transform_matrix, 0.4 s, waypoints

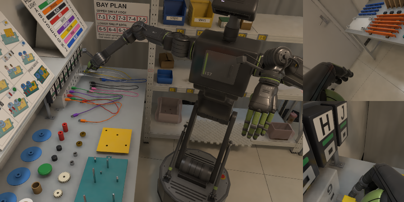R 41 -861 50, 25 -52 -82, -92 -40 -2, 2, tips 17 35 124, 16 59 125, 7 44 63, -10 41 57, -21 41 52. L 460 176 373, 0 0 -100, -100 0 0, 96, tips 15 12 123, 21 -106 124, 4 -106 125, -13 -107 122, -28 -104 102. Base. Camera 1153 124 889, -73 -32 -60, -44 90 6
right matrix: 0.320 -0.915 0.245 0.041 -0.756 -0.403 -0.516 -0.861 0.571 -0.020 -0.821 0.050; gripper: 0.002; thumb: 0.017 0.035 0.124; index: 0.016 0.059 0.125; middle: 0.007 0.044 0.063; ring: -0.010 0.041 0.057; little: -0.021 0.041 0.052
left matrix: 0.000 -1.000 -0.002 0.460 -1.000 0.000 0.001 0.176 -0.001 0.002 -1.000 0.373; gripper: 0.096; thumb: 0.015 0.012 0.123; index: 0.021 -0.106 0.124; middle: 0.004 -0.106 0.125; ring: -0.013 -0.107 0.122; little: -0.028 -0.104 0.102
base: 0.000 0.000 0.000

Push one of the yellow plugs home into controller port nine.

right matrix: 0.321 -0.914 0.246 0.042 -0.756 -0.404 -0.515 -0.863 0.570 -0.021 -0.821 0.049; gripper: 0.000; thumb: 0.017 0.048 0.120; index: 0.018 0.048 0.121; middle: 0.007 0.045 0.063; ring: -0.010 0.043 0.056; little: -0.021 0.041 0.051
left matrix: 0.001 -1.000 -0.001 0.460 -1.000 -0.001 0.001 0.177 -0.001 0.001 -1.000 0.373
